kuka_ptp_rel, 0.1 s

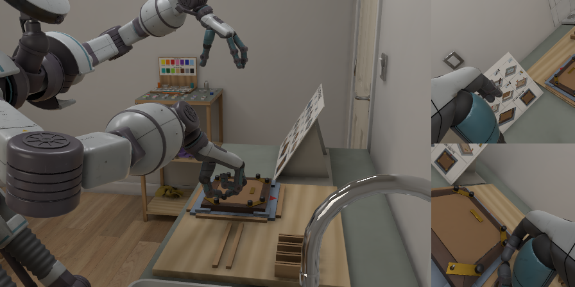R joints 110 43 -91 124 45 -71 67, 650 -16 77, 2 0 -100, 93 36 2, 1, tips 24 41 133, 27 70 136, 9 55 81. L joints 83 95 -27 119 98 -76 14, 553 475 371, 0 0 -100, -97 25 0, 119, tips 21 14 152, 30 -130 154, 6 -130 154. Torso joints 417. Base. Camera 855 -1153 574, -19 94 -29, 98 19 -2

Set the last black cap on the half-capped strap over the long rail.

R: PTP_REL {A1 0.38, A2 0.06, A3 -0.34, A4 0.05, A5 1.44, A6 2.48, A7 -3.78}
R: GRIP(0.0)
R: SET_thumb({thumb_x 0.0, thumb_y 1.0, thumb_z -0.3})
L: PTP_REL {A1 0.03, A2 -0.08, A3 0.08, A4 -0.05, A5 -0.02, A6 -0.11, A7 0.00}
